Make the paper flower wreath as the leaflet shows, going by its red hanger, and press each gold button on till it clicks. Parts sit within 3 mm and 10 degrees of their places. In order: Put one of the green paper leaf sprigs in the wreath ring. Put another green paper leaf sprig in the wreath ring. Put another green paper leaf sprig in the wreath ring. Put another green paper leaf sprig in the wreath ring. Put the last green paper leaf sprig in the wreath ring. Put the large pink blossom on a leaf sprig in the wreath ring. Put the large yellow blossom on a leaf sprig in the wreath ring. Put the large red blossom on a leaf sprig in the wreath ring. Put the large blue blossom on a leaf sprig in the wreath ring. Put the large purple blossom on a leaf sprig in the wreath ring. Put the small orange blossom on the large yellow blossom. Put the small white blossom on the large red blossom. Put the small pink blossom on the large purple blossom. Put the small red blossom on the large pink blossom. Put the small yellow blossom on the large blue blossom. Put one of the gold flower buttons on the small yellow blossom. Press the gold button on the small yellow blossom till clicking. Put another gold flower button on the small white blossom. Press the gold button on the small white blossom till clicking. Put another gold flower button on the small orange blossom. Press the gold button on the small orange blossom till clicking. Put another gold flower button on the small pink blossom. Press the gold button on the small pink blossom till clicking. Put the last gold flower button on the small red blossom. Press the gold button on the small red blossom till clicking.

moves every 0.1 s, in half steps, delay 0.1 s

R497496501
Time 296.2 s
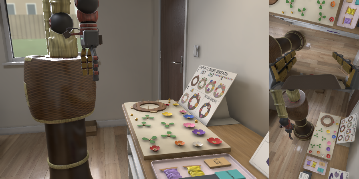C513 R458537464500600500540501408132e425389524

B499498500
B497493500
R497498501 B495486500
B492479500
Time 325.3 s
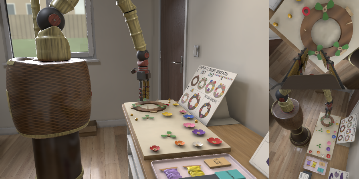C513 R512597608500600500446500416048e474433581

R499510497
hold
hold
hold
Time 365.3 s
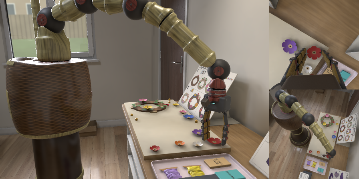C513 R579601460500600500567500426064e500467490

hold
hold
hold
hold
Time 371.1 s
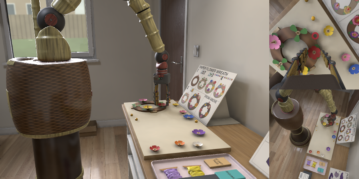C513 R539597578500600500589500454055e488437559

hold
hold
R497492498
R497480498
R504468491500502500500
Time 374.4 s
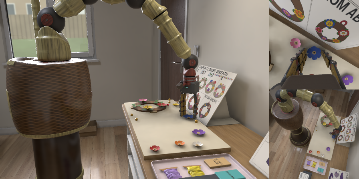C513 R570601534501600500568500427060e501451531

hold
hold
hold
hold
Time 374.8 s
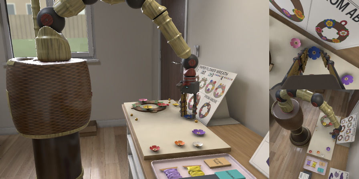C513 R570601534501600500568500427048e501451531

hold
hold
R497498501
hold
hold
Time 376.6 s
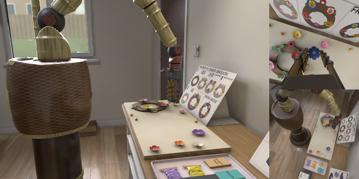C513 R554588565500600500547500412046e492435548

R452496591500518500500
R453496592502518501500
R453496592503518499500
R454498587503518499500
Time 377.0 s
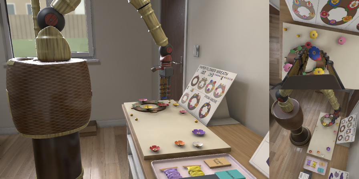C513 R546587583500600499536499407046e487433561

R458500578502514501500
R467504562502510501500
R481512538
R490516518
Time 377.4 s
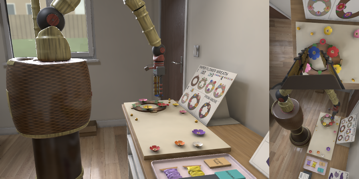C513 R536589601500600499525499403046e482433571

R495510504
hold
hold
hold
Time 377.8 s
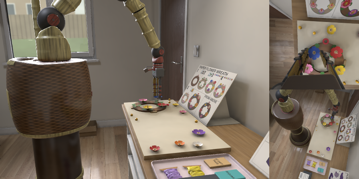C513 R536591603500600500525500403046e482436573

hold
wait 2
R501498496
hold
R499498494
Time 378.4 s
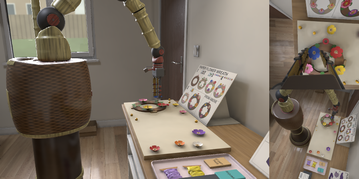C513 R536591603500600500525500403046e482436573

R498498496
R499502497
R499504497
R499510497
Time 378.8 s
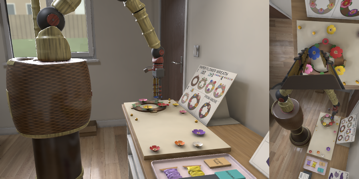C513 R536592602500600500525500403046e482436573

R498516499
R498520499
R498516499500500500518
hold
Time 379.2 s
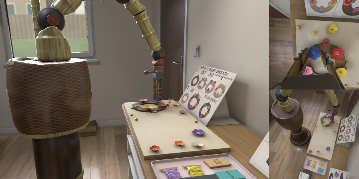C513 R536596602500600500525500403046e483439574

hold
hold
hold
hold
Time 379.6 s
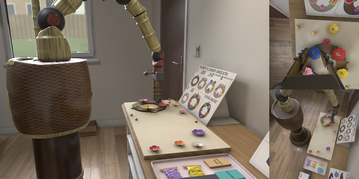C513 R536597602500600500525500403049e484440574

hold
hold
hold
hold
R498492496
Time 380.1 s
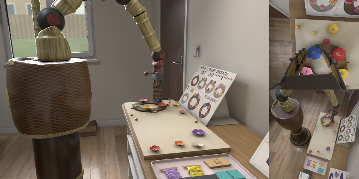C513 R536597603500600500525500403064e484440574

R498480496
R501468488500502500500
R510460465500506500500
R517464437500508500500
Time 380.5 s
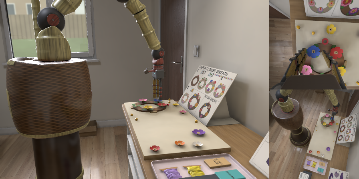C513 R536592601500600500524500403064e483437573

R524478409500510500500
R526494396500510500500
R528498393500510500500
R528498393500510500500
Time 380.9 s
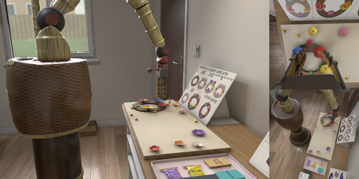C513 R542589582500600500517500402064e485433562

R528498393500512500500
R525496393498512499500
R527496395498510499500
R527496395498510499500
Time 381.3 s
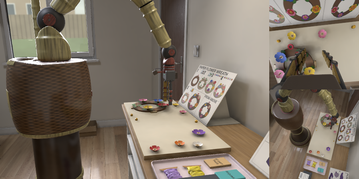C513 R548589559500600501509501400064e489432548

R528498393498510499500
R527498395497510501500
R527496395499512502500
R529494396498512499500
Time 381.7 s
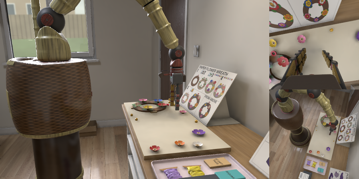C513 R554589536500600500501500400064e492434534

R526496396498510499500
R526496396498510499500
R526496396498510499500
R527496397498510499500
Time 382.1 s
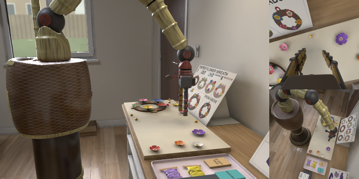C513 R561589513500600501493501400064e495437520

R527496397498512499500
R525500398498512499500
R523508407498510499500
R519520423498508499500
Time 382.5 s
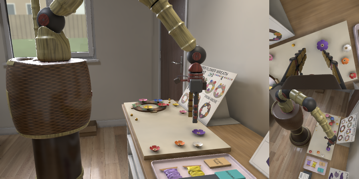C513 R567590491500600501485501401064e496442507

R510530454
R503530482498502499500
R498516499
R499502502
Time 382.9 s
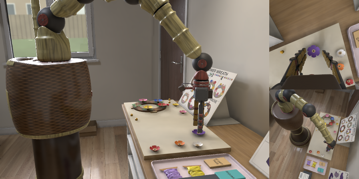C513 R570597482500600501482501402064e498451501

hold
hold
R497498501
R498506503
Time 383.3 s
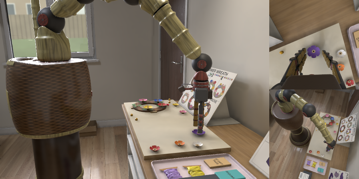C513 R570597482500600500482500402064e498451501

R497512505
R497514505
R495512504500500500482
R496504502
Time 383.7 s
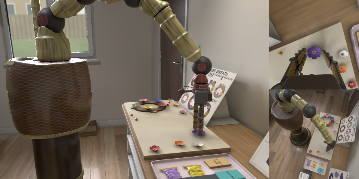C513 R570600483500600500482500402064e499454501

hold
hold
hold
hold
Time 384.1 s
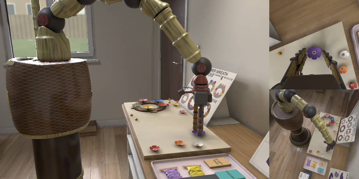C513 R569601483500600500482500402059e499454501

hold
hold
hold
R497498501
